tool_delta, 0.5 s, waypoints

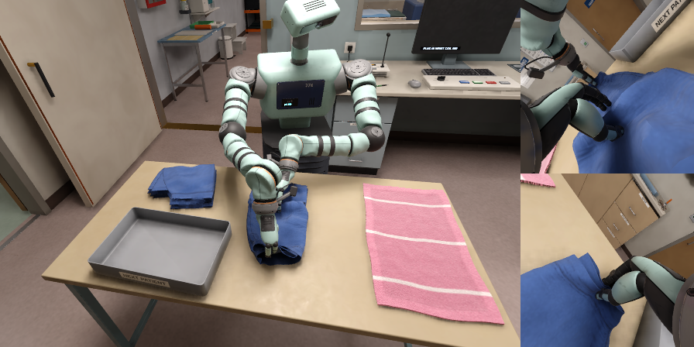R 1 614 474, 0 100 10, 0 10 -100, 0, tips 12 30 105, 18 41 105, 3 41 105. L 30 631 663, -8 95 -29, 26 30 92, 41, tips 13 -14 104, 18 -68 105, 3 -68 105. Base. Camera 653, -3 60 80, 100 5 0

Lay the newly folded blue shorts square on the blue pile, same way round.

R499506509497500500500t508544471i494471480m501486491 L499501505501500500507t500508500i500499500m500500500 B500500500
